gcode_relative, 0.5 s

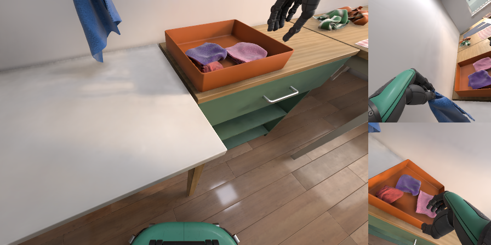R 641 -251 951, 9 3 -100, 94 32 10, 37, tips 15 21 125, 21 73 125, 4 73 125, -12 74 122, -28 76 109. L 705 225 1140, 36 -26 -90, -73 52 -44, 0, tips 16 -41 126, 21 -55 127, 1 -52 127, -13 -47 122, -28 -49 109. Base. Head 0 32. Camera 247 0 1083, 59 0 -81, 0 -100 0

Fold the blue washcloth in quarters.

T1 G91 G1 X0.0 Y0.0 Z0.0 A0.0 B0.0 C0.0 S37.6
